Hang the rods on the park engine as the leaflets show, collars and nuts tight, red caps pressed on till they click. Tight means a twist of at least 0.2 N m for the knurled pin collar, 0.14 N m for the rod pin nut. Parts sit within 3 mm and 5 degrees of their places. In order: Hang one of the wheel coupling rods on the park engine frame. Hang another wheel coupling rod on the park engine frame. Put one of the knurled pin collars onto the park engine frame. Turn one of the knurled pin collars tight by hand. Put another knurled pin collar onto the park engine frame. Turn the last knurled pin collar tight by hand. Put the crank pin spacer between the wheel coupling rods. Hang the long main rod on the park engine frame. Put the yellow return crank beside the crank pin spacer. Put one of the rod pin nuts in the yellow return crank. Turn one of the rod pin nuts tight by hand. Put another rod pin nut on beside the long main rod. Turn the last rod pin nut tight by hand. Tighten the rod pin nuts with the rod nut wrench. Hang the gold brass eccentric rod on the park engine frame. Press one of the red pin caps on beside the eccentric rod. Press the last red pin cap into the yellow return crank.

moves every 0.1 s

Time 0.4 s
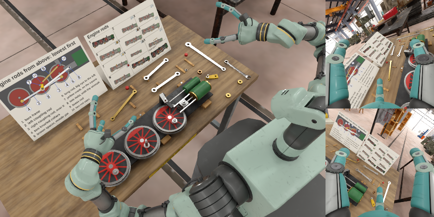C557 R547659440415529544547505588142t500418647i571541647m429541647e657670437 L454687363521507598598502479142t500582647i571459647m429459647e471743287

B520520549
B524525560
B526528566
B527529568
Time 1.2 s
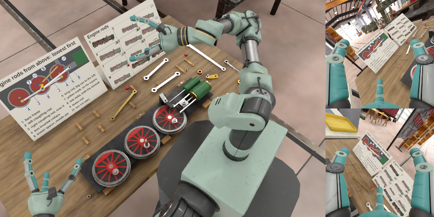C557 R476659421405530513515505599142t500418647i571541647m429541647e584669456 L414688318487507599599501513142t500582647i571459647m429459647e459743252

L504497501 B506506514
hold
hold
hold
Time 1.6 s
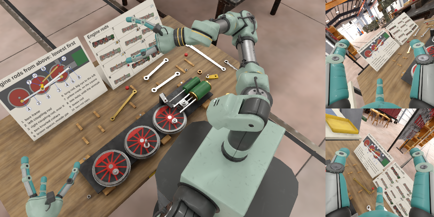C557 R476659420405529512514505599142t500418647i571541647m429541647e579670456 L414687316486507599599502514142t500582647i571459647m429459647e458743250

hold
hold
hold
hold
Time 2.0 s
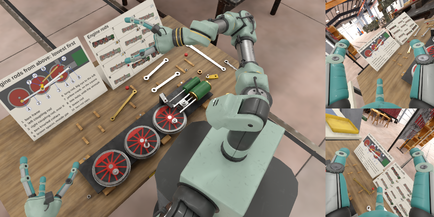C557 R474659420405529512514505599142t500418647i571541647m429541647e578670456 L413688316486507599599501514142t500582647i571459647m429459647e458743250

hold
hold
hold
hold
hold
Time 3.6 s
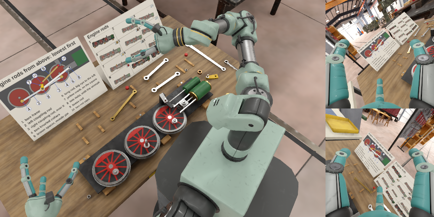C557 R475661421406532512516509598139t500422647i567539647m433539647e579670456 L413688316486507599599501514142t500582647i571459647m429459647e458743250

R511521515476508490500t500510500i491495500m509495500
R513526518472511487500t500507499i491495499m509495499
R515531520470513486500t500506500i491495500m509495500
R516533520469516484500t500505500i491495500m509495500
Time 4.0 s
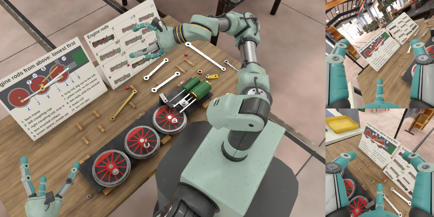C557 R479669427412547510529534589112t500434647i555532647m445532647e583672456 L414688316486507599599501514142t500582647i571459647m429459647e458743250

R516535521469518484500t500506500i490494500m510494500
R516535521469519483500t500507500i490494500m510494500
R516536521470521483500t500508500i490494500m510494500
R515537521472522483500t500508500i490494497m510494497
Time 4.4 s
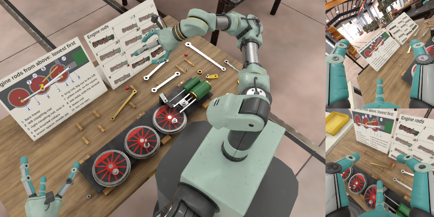C557 R484680433423563508550553568093t500441647i545526647m455526647e586674456 L414688316486507599599501514142t500582647i571459647m429459647e458743250

R515538521474523483500t500508500i490494494m510494494
R515539521475524483500t500508500i490494490m510494490
R515539520477525483500t500508500i489494488m511494488
R515540520478526483500t500512494i491495491m509495491
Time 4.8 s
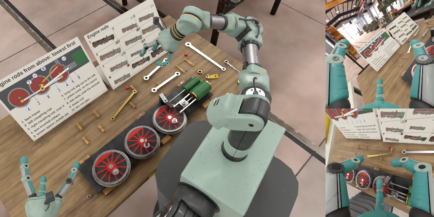C557 R489695441440580504577556530063t500452647i531517637m469517637e586676456 L414688316486507599599501514142t500582647i571459647m429459647e458743250

R514540520480527482500t500512491i496498495m504498495
R514542520482527482500t500512489i498499499m502499499
R514542519483528482500t500511491
R514544519485528482500t500509498i493496497m507496497
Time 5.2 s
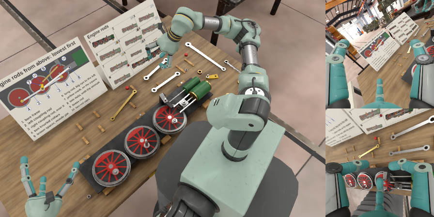C557 R494710447458591500591542493046t500467636i526515633m474515633e585679456 L414688316486507599599501514142t500582647i571459647m429459647e458743250

R513544518487528482500t500496503i499500500m501500500
R513546518489527483500t500498500
R513547518490527483500t500500496
R512548517492526484500t500504496i500499500m500499500
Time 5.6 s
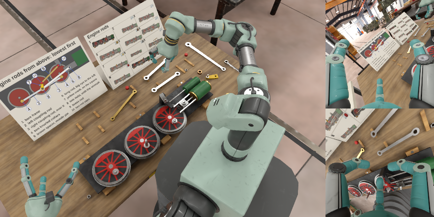C557 R498723453474597497590523464043t500467636i524514632m476514632e581683456 L414688316486507599599501514142t500582647i571459647m429459647e458743250

R511549516493524484500t500507496i490494495m510494495
R510551514495522486500t500501499i501500500m499500500
R509551512496519487500
R508549510498516490500t500498501
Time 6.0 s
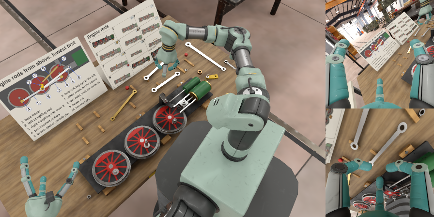C557 R502742459492599493578502437037t500471632i522513631m478513631e577688455 L414688316486507599599501514142t500582647i571459647m429459647e458743250

R506545507499512492500
R505538505499508495500
R503530502500505497500
R502518501500503498500
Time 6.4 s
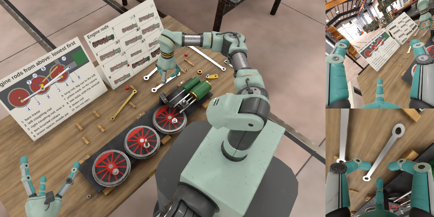C557 R504756461499600492570495429042t500470633i525514632m475514632e575694454 L414688316486507599599501514142t500582647i571459647m429459647e458743250

hold
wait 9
R501498499
hold
hold
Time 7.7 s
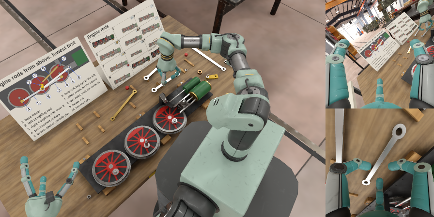C557 R504758461500600492569495428042t500470633i525514632m475514632e574695454 L414688316486507599599501514142t500582647i571459647m429459647e458743250

R501506499
R501514499500500501500
R501520499
R501520499
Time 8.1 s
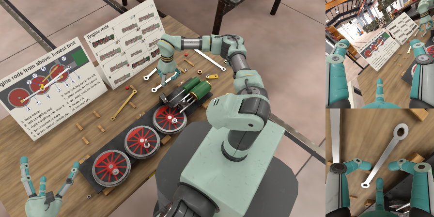C557 R504762461499600492569495428042t500470633i525514632m475514632e574697454 L414688316486507599599501514142t500582647i571459647m429459647e458743250

R501514499
R501507499
hold
hold
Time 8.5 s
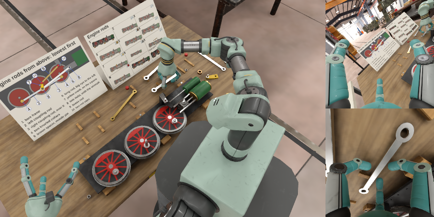C557 R504766461499600492569495428042t500470633i525514632m475514632e574699453 L414688316486507599599501514142t500582647i571459647m429459647e458743250

hold
Rt500506499i496498500m504498500
Rt500507499
Rt500506500i496498500m504498500
Rt500503500i496498500m504498500
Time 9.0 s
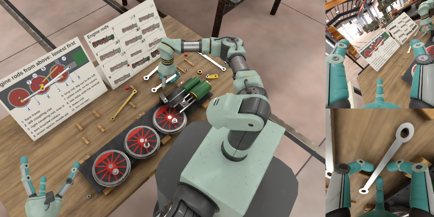C557 R504766461499600492569495428033t500477632i522512632m479512632e574699453 L414688316486507599599501514142t500582647i571459647m429459647e458743250

Rt500502500i496498500m504498500
Rt500502500i496498500m504498500
Rt500503500i496497500m504497500
Rt500503500i496497500m504497500
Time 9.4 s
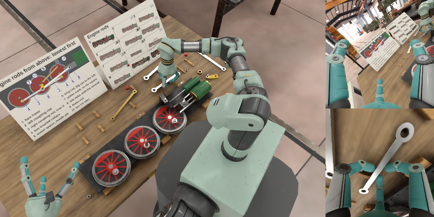C557 R504766461499600492569495428024t500480633i517510633m483510633e574699453 L414688316486507599599501514142t500582647i571459647m429459647e458743250

Rt500504500i496497500m504497500
Rt500504500i496498500m504498500
Rt500499500i495497500m505497500
hold
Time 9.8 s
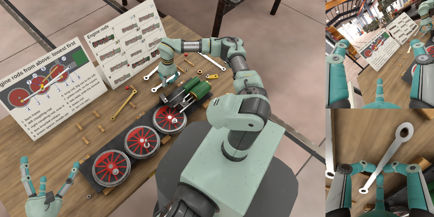C557 R504765461499600492569495428018t500481633i513508633m487508633e574699453 L414688316486507599599501514142t500582647i571459647m429459647e458743250

Ri495497499m505497499
Ri495497499m505497499
Ri495497499m505497499
Ri496497500m504497500
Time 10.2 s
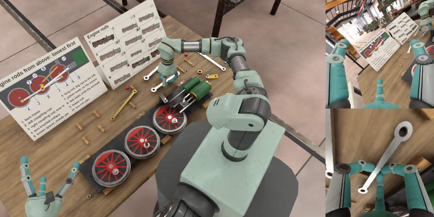C557 R504765461499600492569495428012t500479633i509506633m491506633e574699453 L414688316486507599599501514142t500582647i571459647m429459647e458743250

Ri496496500m504496500
Ri495496499m504496499
Rt500505498i496497496m504497496
Rt500510495i490493491m510493491
Rt500515491i485490484m515490484
Rt500515491i484489484m517489484
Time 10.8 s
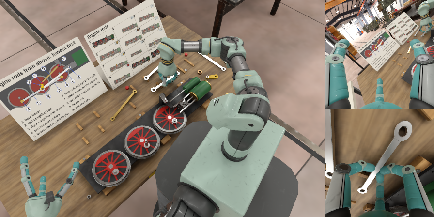C557 R504765461499600492569495428009t500480633i507505633m493505633e574699453 L414688316486507599599501514142t500582647i571459647m429459647e458743250

Rt500516490i483489483m517489483
Rt500516491
Ri484489485m516489485
hold
hold
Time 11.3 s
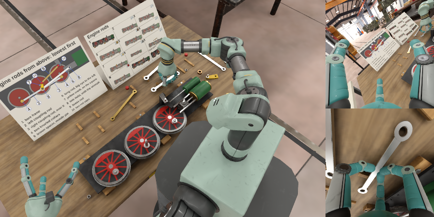C557 R504765461499600492569495428007t500480633i505506632m495506632e574699453 L414688316486507599599501514142t500582647i571459647m429459647e458743250

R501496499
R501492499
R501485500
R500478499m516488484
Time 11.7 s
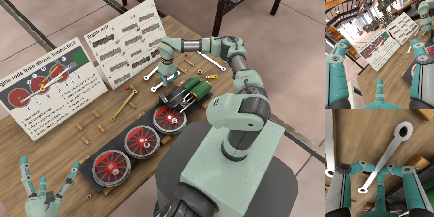C557 R504764461499600492569495428007t500481633i505506633m495506633e574698453 L414688316486507599599501514142t500582647i571459647m429459647e458743250

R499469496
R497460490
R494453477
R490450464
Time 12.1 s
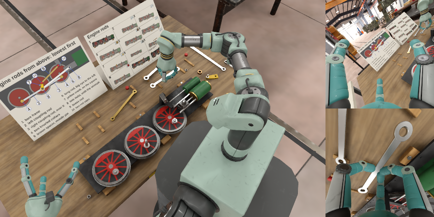C557 R504755459499600492569495428007t500481633i505506633m495506633e574693455 L414688316486507599599501514142t500582647i571459647m429459647e458743250

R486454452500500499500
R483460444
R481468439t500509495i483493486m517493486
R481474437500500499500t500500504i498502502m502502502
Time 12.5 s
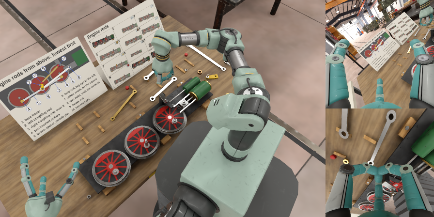C557 R498739441499600493569495428000t500489629i505500631m494500631e568689455 L414688316486507599599501514142t500582647i571459647m429459647e458743250

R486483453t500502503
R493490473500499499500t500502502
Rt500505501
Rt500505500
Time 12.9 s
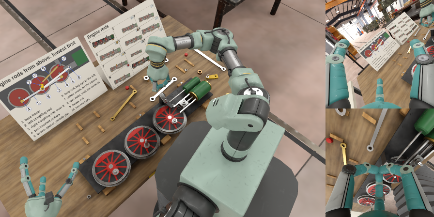C557 R494735430500600493569495428000t500490633i506502634m493502634e560688455 L413688316486507599599501514142t500582647i571459647m429459647e458743250

Rt500505500
R500496500500499500500t500496499i505503498m496503498
R496488501501496501500t500489499i510506498m490506498
R490488503502490501500
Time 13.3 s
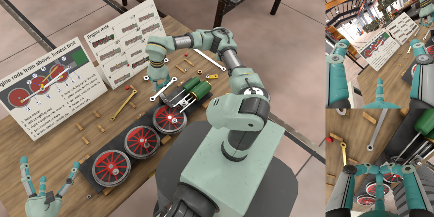C557 R494734430500600493570495429006t500488633i509505633m491505633e560687455 L414688316486507599599501514142t500582647i571459647m429459647e458743250

R480508505504481501500
R473535506505475501500m497502500
R474559506505476501500i502501500
R480567505504481501500
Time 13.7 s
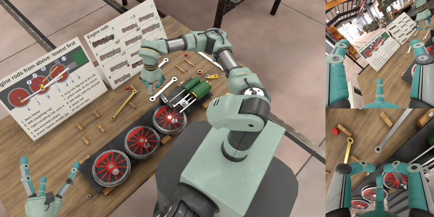C557 R486742432501600498585498447022t500481633i516509633m484509633e553689453 L413688316486507599599501514142t500582647i571459647m429459647e458743250

R489559503503488501500
R496545502
R500526500
hold
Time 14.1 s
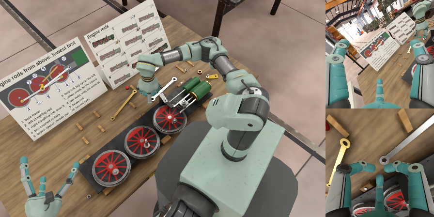C557 R483758433501600500590499456022t500481633i517510633m484509633e551697451 L413688316486507599599501514142t500582647i571459647m429459647e458743250

hold
hold
hold
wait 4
R500504500
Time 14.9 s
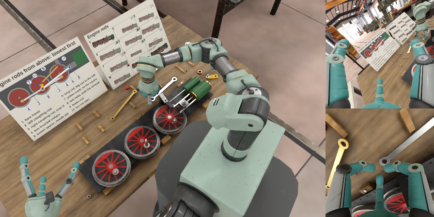C557 R483760433500600500590500456022t500481633i517510633m484509633e551698451 L413688316486507599599501514142t500582647i571459647m429459647e458743250

R500510500
R500514500
R500514500
R500510500
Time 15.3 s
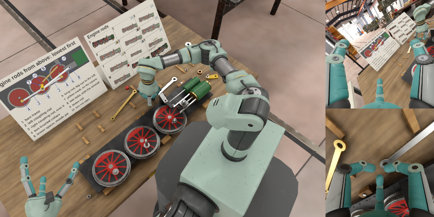C557 R483764433500600500590500456022t500481633i517510633m484509633e551700450 L413688316486507599599501514142t500582647i571459647m429459647e458743250

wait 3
R501499499
hold
hold
R501500500
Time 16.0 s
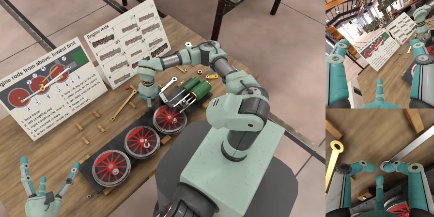C557 R483765433500600500590500456022t500481633i517510633m484509633e551701450 L413688316486507599599501514142t500582647i571459647m429459647e458743250

hold
hold
hold
R501500499
hold
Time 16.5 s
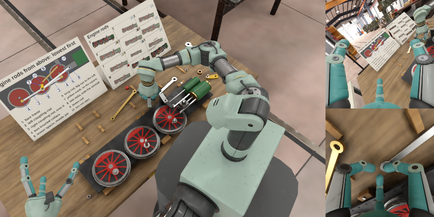C557 R483766433500600500590500456022t500481633i517510633m484509633e551701450 L413688316486507599599501514142t500582647i571459647m429459647e458743250

hold
R500500499
R498500498500501500500
R495500497
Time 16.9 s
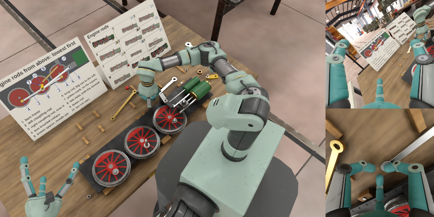C557 R482766432500600500590500456022t500481633i517510632m484509633e551701449 L414688316486507599599501514142t500582647i571459647m429459647e458743250

R493500496499502500500
R494500496i499500500
R496500497i498499500
R498500498500501501500
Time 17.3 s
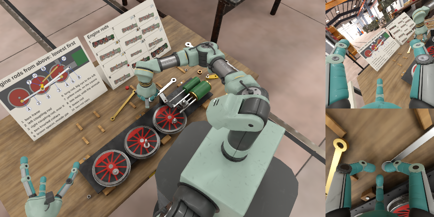C557 R480766431500600500589499454023t500481633i518510633m484509633e548701449 L413688316486507599599501514142t500582647i571459647m429459647e458743250

hold
Ri498499500
Ri498499500
R501498500500500500500
R501492500
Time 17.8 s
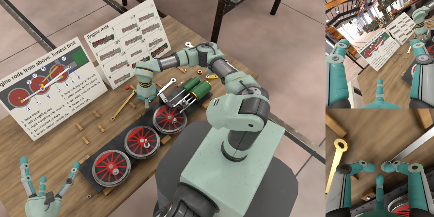C557 R480766431500600500589500454022t500481633i516510633m484509633e548702449 L414688316486507599599501514142t500582647i571459647m429459647e458743250

R501485500500502501500
R502479506500511503500
R504477513500524505500t500496500i504502500m496502500
R506480521499538508500t500490500i510505500m491505500
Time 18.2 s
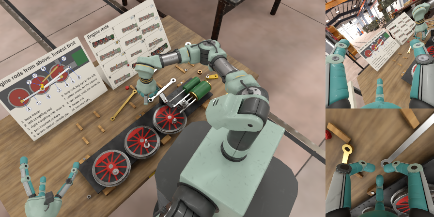C557 R480760434497600500580503441025t500479633i517510633m482510633e550700450 L413688316486507599599501514142t500582647i571459647m429459647e458743250

R508484526498548510500
R508489530497554512500
R508491531495557512500i503502500
R509493532493557512500
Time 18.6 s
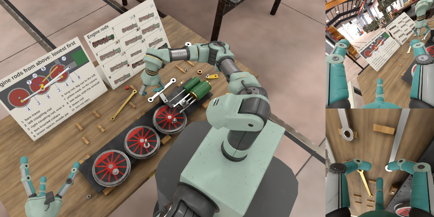C557 R482756443484599502532507405042t500471633i525514633m475514633e560702451 L414688316486507599599501514142t500582647i571459647m429459647e458743250

R508493532491558511500
R508494532489558509500
R508495532488558508500
R508496532487557506500
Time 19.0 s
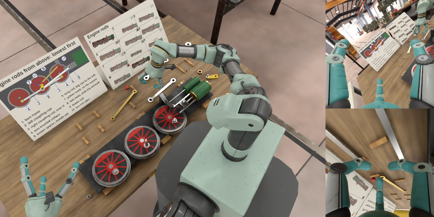C557 R484755453477597503475497403042t500471633i525514633m475514633e568707450 L414688316486507599599501514142t500582647i571459647m429459647e458743250

R507497532486557504500
R507497532486557502500e499503499
R507498531486558500500e495497501
R506498532486558498500e491490503
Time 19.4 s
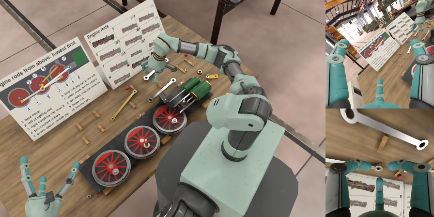C557 R486754465476597503418482446042t500471633i525514633m475514633e569709450 L414688316486507599599501514142t500582647i571459647m429459647e458743250

R506499532486558496500e486487504
R506500532487557494500e482487503
R506501531488557493500e478487503
R506502530490557492500
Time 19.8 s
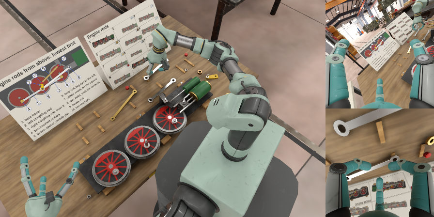C557 R488755475484599501402484510042t500471633i525514633m475514633e565705451 L414688316486507599599501514142t500582647i571459647m429459647e458743250

R505503529491554492500
R505506524493545493500
R504507518496534495500
R503505510498520497500
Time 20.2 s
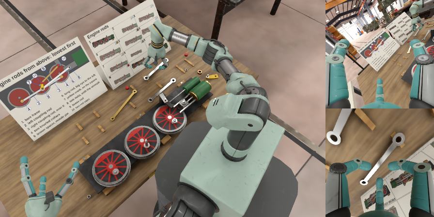C557 R490757483492600499418494557042t500471633i525514633m475514633e557703450 L413688316486507599599501514142t500582647i571459647m429459647e458743250

hold
hold
hold
hold
R501508500501502500500
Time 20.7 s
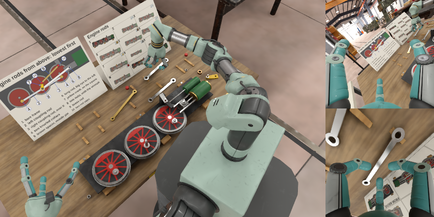C557 R490758484493600499421495561042t500471633i525514633m475514633e556703450 L414688316486507599599502514142t500582647i571459647m429459647e458743250

R501516502501503500500
R501523502500504500500
R501522502500503500500
R501516501
